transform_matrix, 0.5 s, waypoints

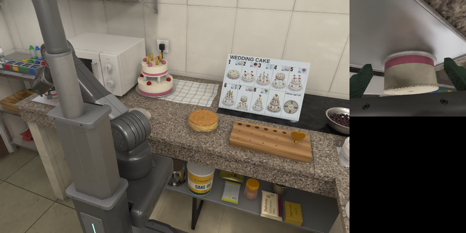R 425 745 47, 46 47 -75, -71 70 0, 110. Base. Camera -577 -417 743, 78 30 -54, 35 -94 -1
matrix: -0.528 -0.711 0.465 0.425 -0.530 0.703 0.474 0.745 -0.664 0.004 -0.748 0.047; gripper: 0.110
base: 0.000 0.000 0.000

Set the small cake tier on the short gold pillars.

matrix: -0.538 -0.711 0.453 0.467 -0.546 0.703 0.455 0.789 -0.642 -0.003 -0.766 0.043
